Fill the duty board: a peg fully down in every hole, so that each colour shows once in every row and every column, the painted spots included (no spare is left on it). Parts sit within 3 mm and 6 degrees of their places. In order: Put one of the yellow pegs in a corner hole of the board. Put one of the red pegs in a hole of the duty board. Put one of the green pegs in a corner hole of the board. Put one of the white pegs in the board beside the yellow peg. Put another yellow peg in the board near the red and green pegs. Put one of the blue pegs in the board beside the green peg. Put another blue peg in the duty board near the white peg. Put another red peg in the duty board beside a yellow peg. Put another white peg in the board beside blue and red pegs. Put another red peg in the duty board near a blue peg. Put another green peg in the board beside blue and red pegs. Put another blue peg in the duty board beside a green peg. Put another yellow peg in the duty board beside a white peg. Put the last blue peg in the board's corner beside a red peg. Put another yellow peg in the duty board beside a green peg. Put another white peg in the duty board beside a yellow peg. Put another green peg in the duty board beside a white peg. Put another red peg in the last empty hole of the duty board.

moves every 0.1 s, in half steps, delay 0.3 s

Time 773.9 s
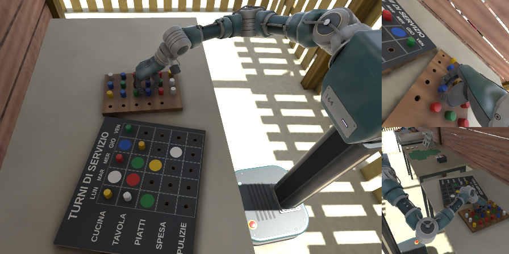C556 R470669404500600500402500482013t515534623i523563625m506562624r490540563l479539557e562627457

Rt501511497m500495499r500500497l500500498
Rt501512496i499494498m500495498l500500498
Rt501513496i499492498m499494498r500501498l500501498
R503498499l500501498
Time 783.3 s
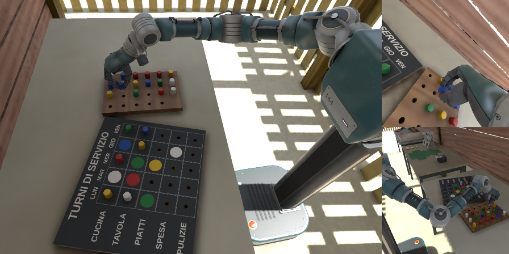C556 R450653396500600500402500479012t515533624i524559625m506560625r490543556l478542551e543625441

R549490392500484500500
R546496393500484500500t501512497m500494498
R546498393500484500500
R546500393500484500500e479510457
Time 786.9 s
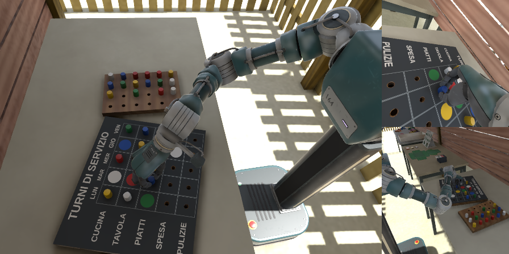C556 R482668316500600500419500442013t515532624i524559625m506560625r490543556l478542551e535640404

Rt501510497i499495498
Rt500511497i499494498m500495498
Rt500506498i499497499m500497499
R503500499t500501500i500499500m500499500
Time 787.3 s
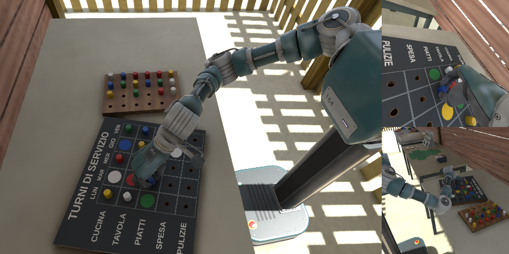C556 R482668316500600500419500442012t516532624i524560625m506560625r490543556l478542551e535640404

Rt501499500i500501500m500501500
Rt501499500i500502500m500502500
R503498499t500498500i500503500m500503500
R503494499t500498500i500503500m500503500
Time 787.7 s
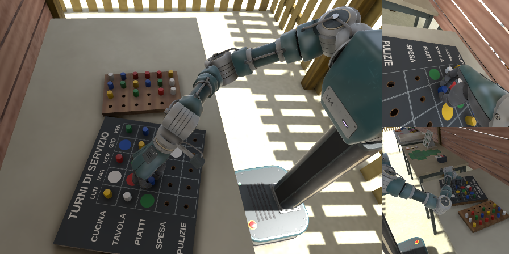C556 R482668316500600500419500442015t515531624i524561626m506561625r490543556l478542551e535640404

R503482499t500493500i500509500m500507500r500499502l500499502
R502460501t500493500i500509500m500508500r500497504l501498503
R500444513r500498506l501498506
R500440536500502500500r500499504l500499503
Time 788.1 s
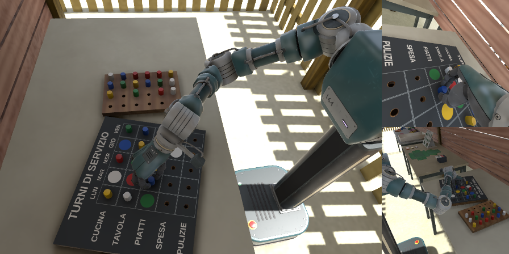C556 R482667316500600500419500442022t515528624i524565626m506565625r490542557l478542551e534639404

R501450564500504500500
R501466585500504500500r500500502l500500502
R501482598500504500500
R502494603500504500500r500500502
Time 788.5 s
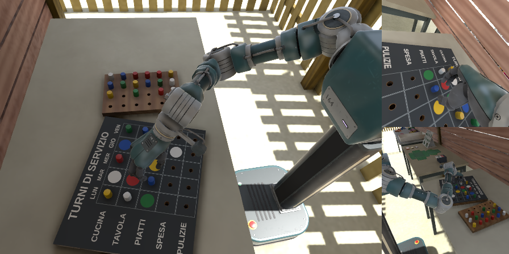C556 R482655325500600500418500443034t515523624i524572626m506572625r490540562l478540556e533636409

R502498603500504500500r500500502l500500502
R502500603501504498500r500500502e537482587
R502500603501504498500
R499500604500504500500l501499501
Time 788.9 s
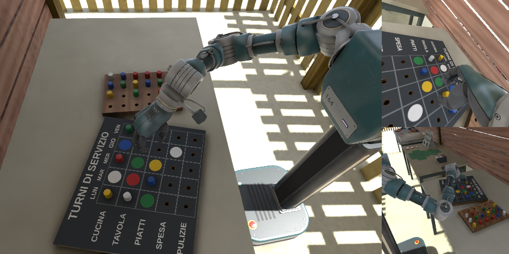C556 R482654344499600500416499445034t515523624i524572626m506572625r490540565l478540558e539634426

R500500602500504500500
R502500603502504501500
R502502603502504501500
R502504603500504500500
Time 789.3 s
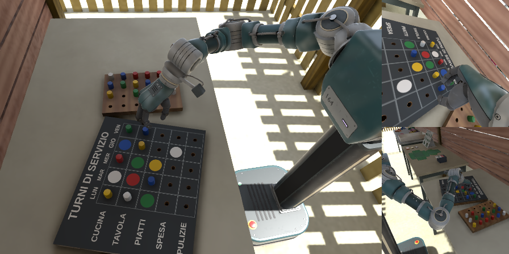C556 R482654368500600500415500448034t515522624i524572626m506572625r490540566l479539560e548630443

R501508604501504498500
R500512606501504498500
R500518602500506500500
R500524583
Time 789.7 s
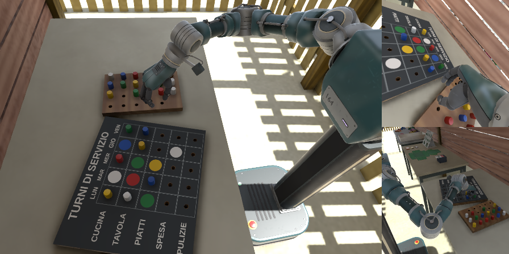C556 R482655389500600500413500450034t515522624i524572626m506572625r490540566l479539560e559623457

R503524558
R501522532
R501516515
hold
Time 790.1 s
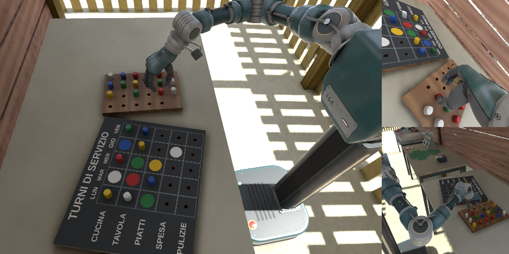C556 R482660405500600500412500452034t515522624i524572626m506572625r490540566l479539560e569616465

hold
hold
hold
R503498499
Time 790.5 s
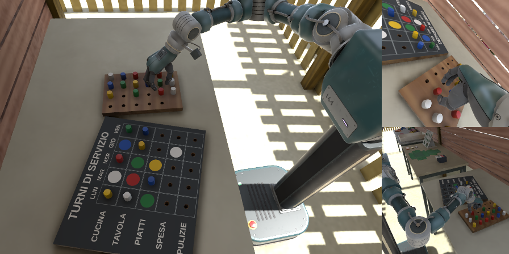C556 R481662406500600500412500452034t515522624i524572626m506572625r490540566l479539560e570615466

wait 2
R503512499t500505500i500493500m500495500
R503526499t500511500i500488500m500489500
R503534497t500504500i500496500m500497500
R503530497t500506499i499497499m500498499r500500499l500501499
R503520497t499500500i499496500m500498500r500501500
R503512499t500503500m500496500r500500501
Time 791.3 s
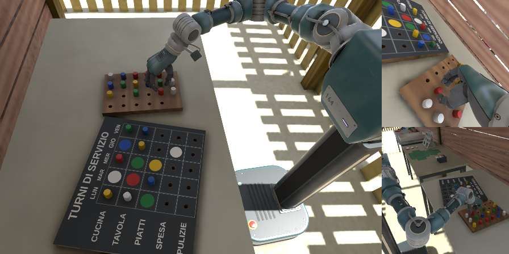C556 R481666406500600500412500452018t515530624i524563626m506564625r490540566l479539560e570617466

Ri500497500m500496501r500500501
Rt500501500i500498499m501500500
Rt501505499i500496499m500499499r500500498l500500499
Rt501509497i499494498m500497498r500500497l500500497
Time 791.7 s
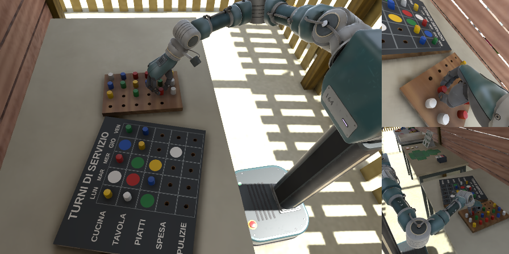C556 R481669406500600500412500452015t515531624i524561626m506562625r490540566l479540559e570618465

Rt501511497i499494498m500496498r500500497
Rt501511497i499492498m500495499r500500497l501501498
Rr500500497l501501498
Rm500495498r500500497l501501498
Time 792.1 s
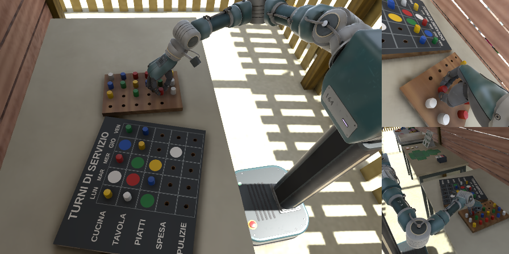C556 R481669406500600500412500452013t515532624i524560626m506561625r490540564l479540557e570618465

Rt501511497r500500497l500500498
R503496499
R503488499t501509498i498494498m499497499r500501497l500500498
R503478499
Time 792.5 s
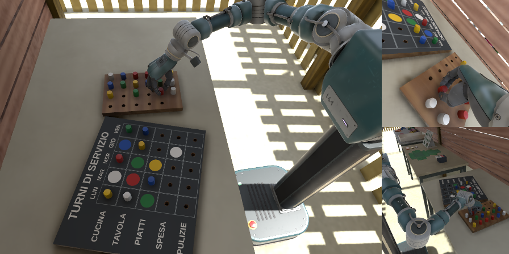C556 R481669406500600500412500452012t515532624i524559626m507561625r490540561l479541554e570618465

R503468499l500501498
R501452496r499501498
R501434492i499494498m500498499
R501428473t501508498i499495498r500501499
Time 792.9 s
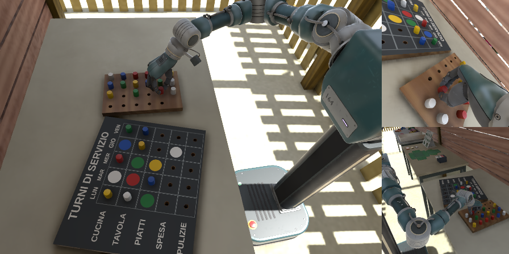C556 R482666406500600500412500452013t515532624i524559626m506561625r490541557l479541552e570616466

R506436443r500502499
R507450415
R508466405i499494498
R507482403t502509497m500497499
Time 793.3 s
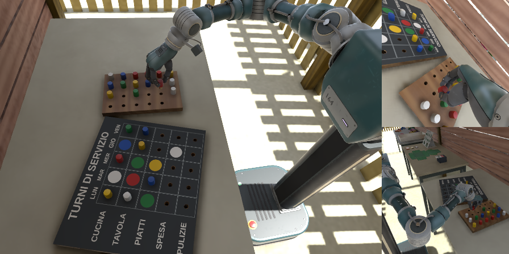C556 R482653401500600500412499452013t515532624i524560626m506561625r490542556l478542551e567616464

R509492403t502510497e448530450
R509498403500498500500
R508502405t501510497i499493498
R508508399
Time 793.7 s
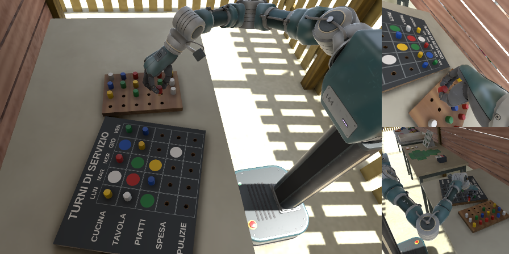C556 R483648382500600500412500452013t515532624i524560626m506561625r490543556l478542551e555623454

R509514391
R510520393m500496498
R508530405
R507540428
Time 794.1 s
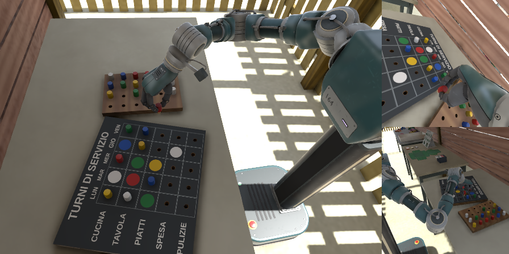C556 R484649365500600500413500451013t515533624i524560626m506561625r490543556l478542551e545629441

R507550451499498502500
R505546474
R504534489
R504518495500500500500
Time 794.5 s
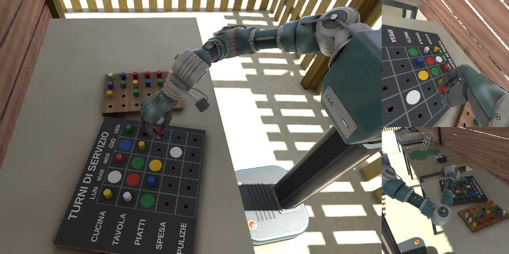C556 R485658346500600500413500451012t515532624i524559626m506561625r490543556l478542551e541636429

R503508499
hold
hold
hold
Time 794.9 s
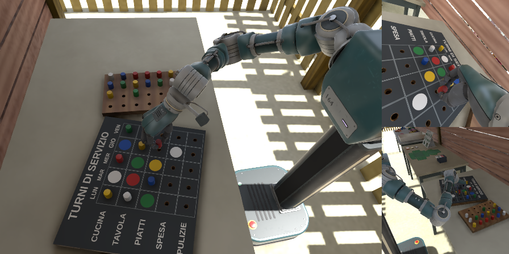C556 R485663345500600500413500451012t515532624i524559626m506561625r490543556l478542551e542638428

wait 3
R503500499
R501504496
R501508496
R503510497
R503510497t502510497i498492497m500497499
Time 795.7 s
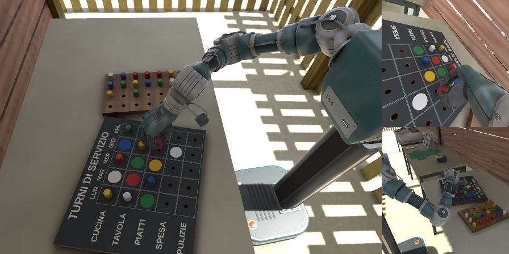C556 R485663345500600500413500451012t515532624i524559626m506561625r490543556l478542551e542638428

R503510499
R503512499
R503512499
R503512499
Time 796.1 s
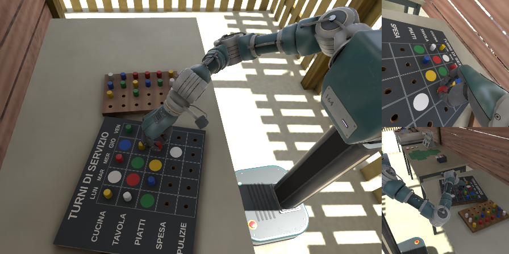C556 R485665345500600500413500451013t515532624i524559626m506561625r490543556l478542551e543639428

R503510499
R503508499t502512497
hold
hold
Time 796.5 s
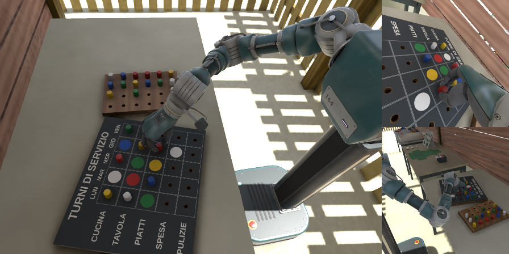C556 R485668345500600500413500451013t515532624i524559626m506561625r490543556l478542551e544640428

R503498499t502512496m500496499
Ri498491497
Rt501508498i499495498m500498499
R503500499t500501500i500499500m500500499
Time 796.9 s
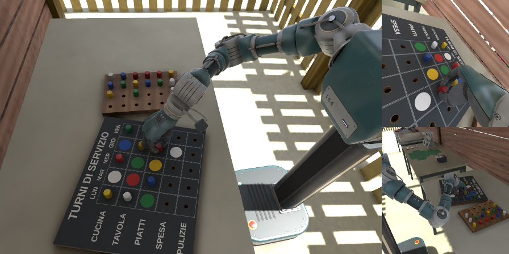C556 R485669345500600500413500451012t515533624i524559626m506561625r490543556l478542551e544640428

Rt500499500i500501500m500501500
Rt500499500i500501500m500502500
Rt500498500i500502500m500502500
R501494498t500498500i500502500m500503500
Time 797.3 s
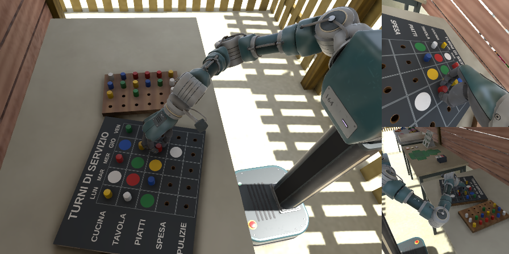C556 R485669345500600500413500451015t515531624i524561626m506562625r490543556l478542551e544640428

R503482499t500493500i500509500m500507500r500498502l500499502
R502458501t500493500i500509499m500507500r500499504l501497503
R502442511500502500500r500497504l500498505
R504438536500506500500i500503500r500499506l500499503e494468530
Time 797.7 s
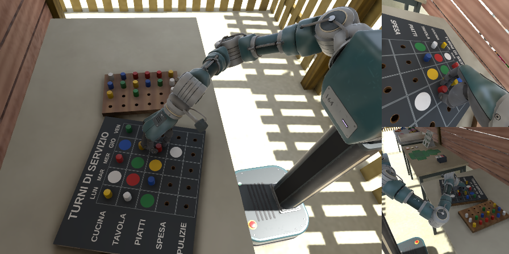C556 R485667345500600500413500451026t514526624i524567626m506568625r490542557l478541552e544640428

R509450563500510500500m500501500r500499503l500500502
R512466581500512500500t501499500r500500502l501500502
R513482588501512498500r500500502
R513494589501512498500l501500502
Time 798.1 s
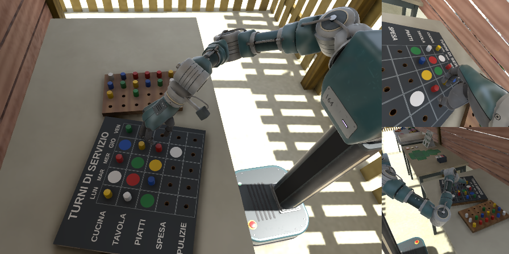C556 R486656351499600500411499454033t514523624i524572625m506571625r490540562l478539556e543634434

R513498589500512500500r500500502l500500502
R515500590500514500500r500500502
R514500592502514501500l500500501
R513504589502514501500
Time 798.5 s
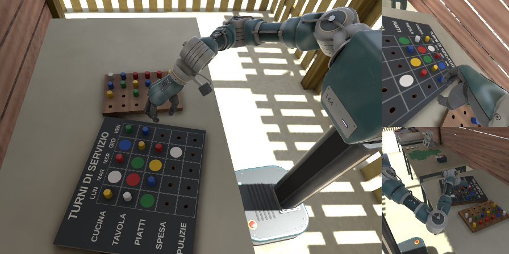C556 R488654370500600500408500462034t515522624i524572626m506571625r490540565l479539558e552630448

R511510593500514500500
R514514598501514498500
R516518599501514498500
R513522583500512500500
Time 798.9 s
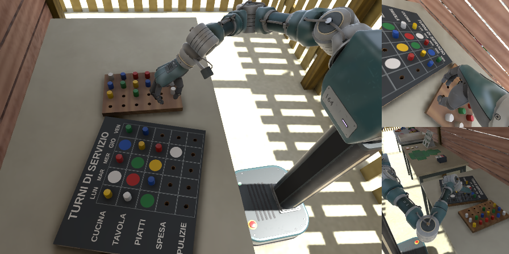C556 R490655389499600500404499471034t515522624i524572626m506571625r490540566l479539559e564621461

R509524558500508500500
R506522532500504500500
R504516514
R502508505502502501500
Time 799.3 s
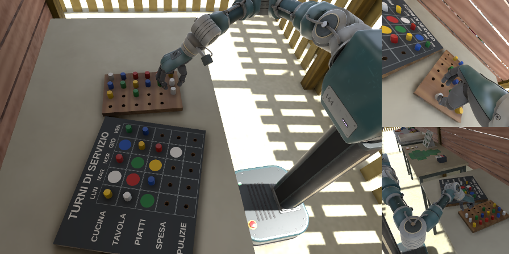C556 R493659406500600500402500479034t515522624i524572626m506571625r490540566l479539559e575609470

hold
hold
R503498499500500500500
hold
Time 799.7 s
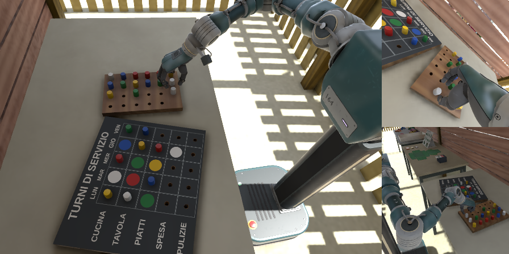C556 R493662408500600500402500480034t515522624i524572626m506571625r490540566l479539559e576607471

R503500499t500501500i500498500m500499500
R503512497t500507500i500492500m500493500
R503524497t500511500i500488500m500489500
R503532499t500502500i500498500m500499500
R503530499t500507498i499496499m500497499r500500499l500500499
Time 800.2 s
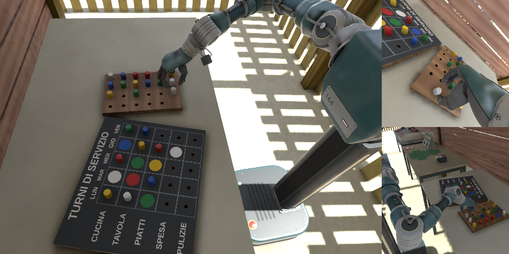C556 R493662408500600500402500480032t515523624i524570626m506571625r490540566l479539559e576608471

R503522499t500502500i500497500m500496500r500500501l501500500
R503512497m500496501r500500501
R501504498t500498501i500499500m500501501
Rt501504499i499499499m500501499r500500499
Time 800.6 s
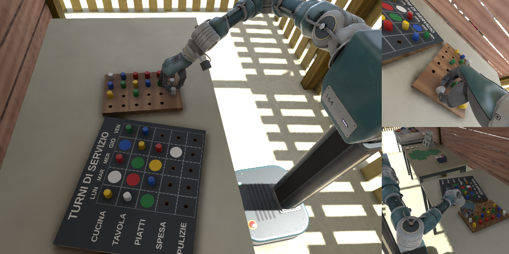C556 R493668408500600500402500480017t515531623i524563625m506564625r490540565l478539559e577610470

Rt501510497i499497498m500497498r500500497l500500498
Rt501506498i500498499m500498499
Rt500506498i500496499m500497499r500500497l501500497
Rt500507498i499494499m500496499r500500497
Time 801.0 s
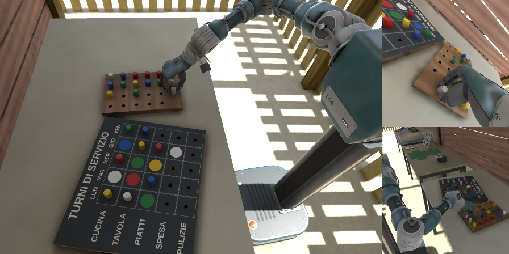C556 R493669408500600500402500480015t515532624i524561625m506562625r490540566l479539559e576611470

Rt501509498r500500497l501500497
Rm500495499r500500497
Rt501510497i499494498r500500497l500500498
R503496499t501511497i499493498m499494498r500500497l500500498
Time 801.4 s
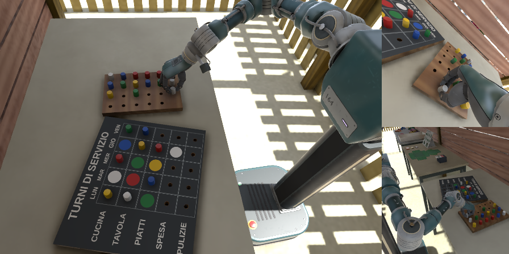C556 R493669408500600500402500480013t515533624i524561625m506561625r490540562l480539556e576611470

R503490499l500501498
R503482499t501512497r499501498
R503470499l500501499
R501456496t502513496l500501499
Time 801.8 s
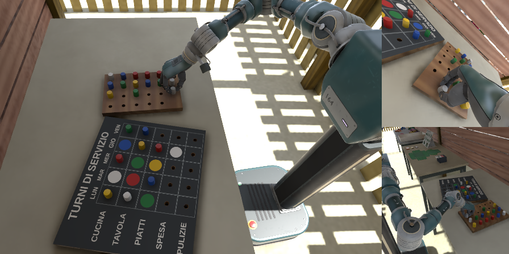C556 R493669408500600500402500480012t515533624i524560625m506561625r491540558l479539553e576610470

R500438494i499493498r500501499l500501499
R499430478500496500500
R495434447500492500500t501512496r500502499l500501499e469522485
R492448421500488500500
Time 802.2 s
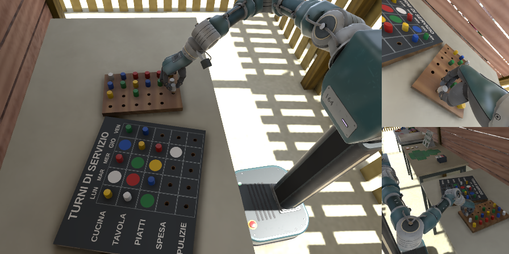C556 R493660408500600500402500480012t515533624i524560626m506561625r490541557l479541551e576607471

R489464411500488500500
R490478414500488500500
R492492416500488500500
R491504412500486500500t502513495i498492497m500494497
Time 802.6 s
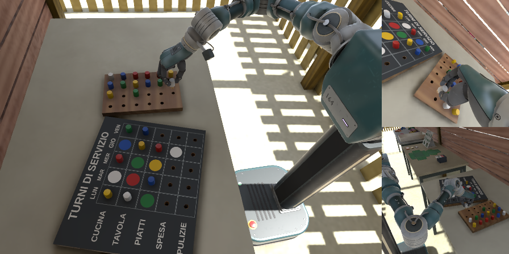C556 R491650397500600500403500474012t515533624i524560626m506561625r490542556l478542551e567615465

R489512399500484500500
R490518392499484502500t502514495
R491528401499486502500
R493540423499490502500
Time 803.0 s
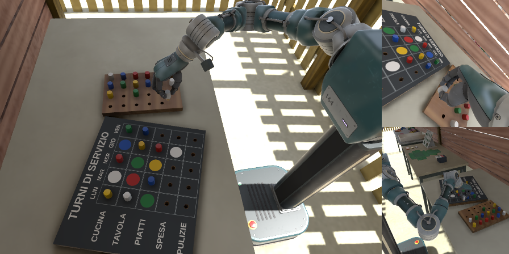C556 R489649380500600500406500466012t515533624i524560625m506560625r490543556l478542551e554626452

R497548448500492500500
R500548470
R501536485
R502522494
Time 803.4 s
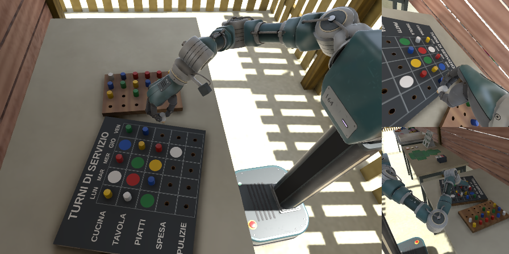C556 R487656361500600500409500458012t515533624i524560625m506560625r490543556l478542551e548633440

R503508497
hold
hold
hold
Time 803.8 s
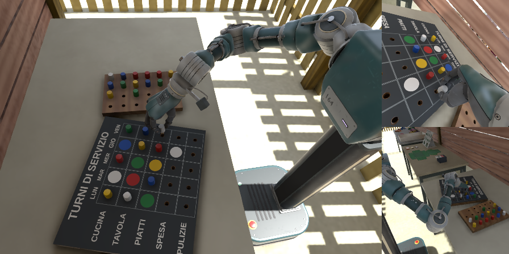C556 R486663359500600500410500456012t515533624i524560625m506560625r490543556l478542551e549636439

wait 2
R503502499501500503500
R503504497500500506500
R503508497497498508500
R503510497
R503512499499500502500
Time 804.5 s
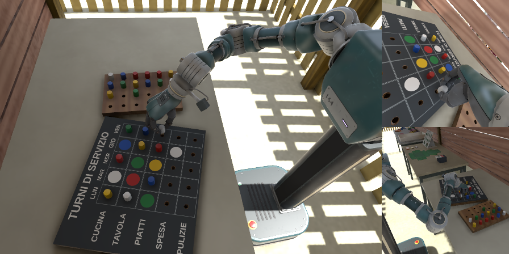C556 R486663359498600500410499456012t515533624i524560625m506560625r490543556l478542551e549636439

R503512499
R503512499
R501510498
R503510499
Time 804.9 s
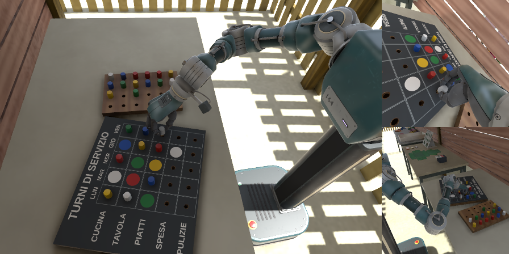C556 R486666359497600499410496456012t515533624i524560625m506560625r490543556l478542551e551637440

R503510499
R503508499
hold
hold
